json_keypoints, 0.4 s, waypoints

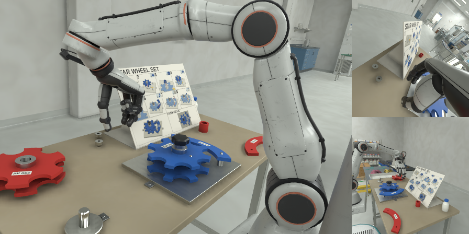R 590 110 128, 0 0 -100, 15 -99 0, 55, tips 21 28 177, 34 104 178, 9 104 177, -14 57 94, -30 55 84. Base. Camera -102 565 447, 66 -68 -33, -69 -71 10
{"arm": {"points": [590.1, 109.8, 248.1, 584.4, 146.7, 128.1, 595.6, 72.7, 128.2], "thumb": [21.3, 28.2, 176.7], "index": [33.7, 104.4, 177.9], "middle": [8.6, 104.3, 177.5], "ring": [-13.8, 57.3, 93.8], "little": [-30.5, 55.5, 84.4]}, "base": [0.0, 0.0, 0.000]}

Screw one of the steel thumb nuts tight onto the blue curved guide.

{"arm": {"points": [703.9, 123.9, 183.4, 698.8, 161.2, 63.4, 711.1, 86.9, 63.4], "thumb": [20.6, 28.2, 176.6], "index": [33.7, 104.9, 178.0], "middle": [8.6, 103.6, 177.3], "ring": [-13.9, 57.6, 93.0], "little": [-30.2, 55.6, 84.5]}, "base": [0.1, -0.1, 0.000]}
